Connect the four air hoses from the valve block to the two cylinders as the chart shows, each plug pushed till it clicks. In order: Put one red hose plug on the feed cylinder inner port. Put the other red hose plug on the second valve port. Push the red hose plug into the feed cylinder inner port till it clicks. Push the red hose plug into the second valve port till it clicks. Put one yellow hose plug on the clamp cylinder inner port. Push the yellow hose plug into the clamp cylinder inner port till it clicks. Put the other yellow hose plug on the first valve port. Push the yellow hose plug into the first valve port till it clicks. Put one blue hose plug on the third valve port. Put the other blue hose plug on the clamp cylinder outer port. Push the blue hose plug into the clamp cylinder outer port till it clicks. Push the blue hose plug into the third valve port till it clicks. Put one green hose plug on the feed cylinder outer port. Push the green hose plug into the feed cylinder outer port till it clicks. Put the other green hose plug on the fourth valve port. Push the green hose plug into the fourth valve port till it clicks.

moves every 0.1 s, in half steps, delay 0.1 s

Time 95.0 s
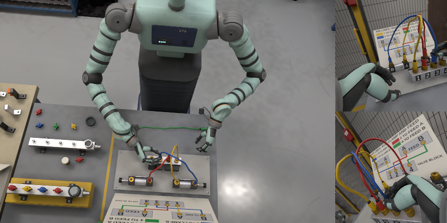C565 R511794325597524495494504400007t513528604i517545605m503550605e432776413 L556799341445581478485517597021t512478605i518444605m503443605e628777427

R504506502t501513496i500492497
R502510504t501514495i500491496
R500514504t500516495i499490496m501494498
R500518502t500516494
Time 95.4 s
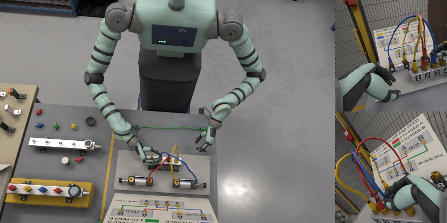C565 R511795325597524495494504400006t516528604i519545605m503549605e433777414 L556799341445581477485517597021t512478605i518444605m503443605e628777427

R502520502
R502522504
hold
hold
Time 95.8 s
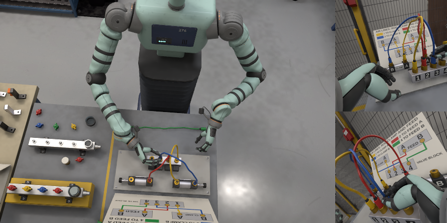C565 R511797325597523495494504400006t517529604i518546606m504549605e435778414 L556799341445581477485517597021t512478605i518444605m503443605e628777427

hold
R504506504t497513495i499490496m500495498
R504500504t496505498i500498498m500499499
R502496504t496496500i500507499m500505500
